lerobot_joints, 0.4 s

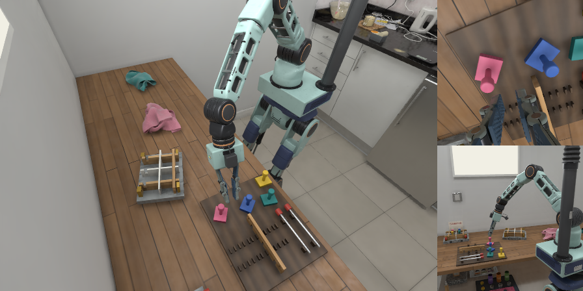R joints -11 44 11 89 18 37 -70, 579 280 126, 9 36 -93, -97 26 0, 20. Torso joints 404. Camera 855 566 765, -42 -55 -72, -80 60 2
{"j1.pos": -11.2, "j2.pos": 43.7, "j3.pos": 11.2, "j4.pos": 89.3, "j5.pos": 17.7, "j6.pos": 36.7, "j7.pos": -69.9, "grip.pos": 15, "t1.pos": 403.5}

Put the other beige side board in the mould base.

{"j1.pos": -20.2, "j2.pos": 48.4, "j3.pos": 11.6, "j4.pos": 82.9, "j5.pos": 15.5, "j6.pos": 36.3, "j7.pos": -64.2, "grip.pos": 15, "t1.pos": 403.5}
